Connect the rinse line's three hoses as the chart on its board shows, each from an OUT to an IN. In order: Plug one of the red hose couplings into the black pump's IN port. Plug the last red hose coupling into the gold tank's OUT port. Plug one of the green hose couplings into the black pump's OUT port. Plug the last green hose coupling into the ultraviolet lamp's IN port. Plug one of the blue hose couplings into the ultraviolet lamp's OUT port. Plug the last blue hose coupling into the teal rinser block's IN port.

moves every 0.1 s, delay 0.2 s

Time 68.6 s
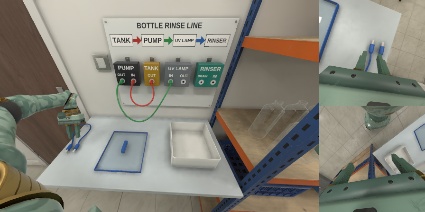C534 R563533262500600500412500548110e614502219 L379623350505589455400502493029e386547309 E529534

L503514492
L502519489500499500500
L502521488
L502519490
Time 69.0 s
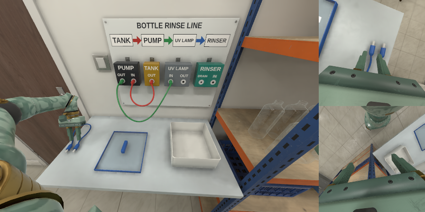C534 R563533262500600500412500548110e614502219 L380627348505589455400502492029e385548308 E529534

L501515492
L501508495
L500503498
hold
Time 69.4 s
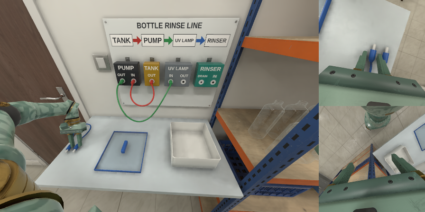C534 R563533262500600500412500548110e614502219 L380635344505589455400502491029e385549307 E529534

hold
L500500500500500501471
hold
L501500499500500500500
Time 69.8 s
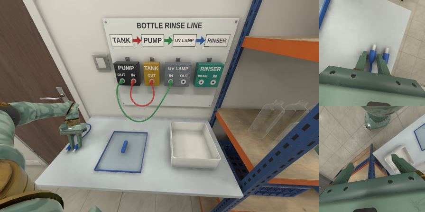C534 R563533262500600500412500548110e614502219 L380635344505589455400502491029e385550307 E529534

hold
hold
hold
hold
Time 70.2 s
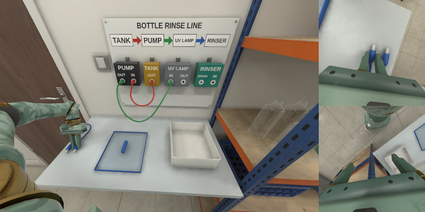C534 R563533262500600500412500548110e614502219 L380635344505589455400501491017e385550307 E529534

hold
hold
hold
L500495500
